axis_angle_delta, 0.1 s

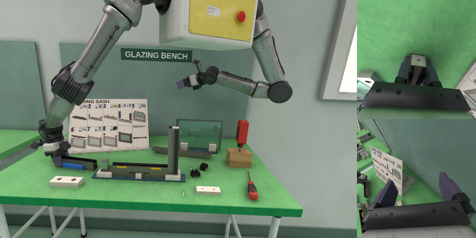R 329 -116 366, 85 40 -34, 42 -91 0, 94. L 345 515 18, -11 -13 -99, 78 -63 0, 30. Base. Camera -591 440 455, 84 -48 -26, -49 -87 4

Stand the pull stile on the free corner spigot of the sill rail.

left position: 0.0 0.0 0.4; rotation: 0.36 0.37 0.86 0.1; gripper: 0.0
base: 0.0 0.0 0.0
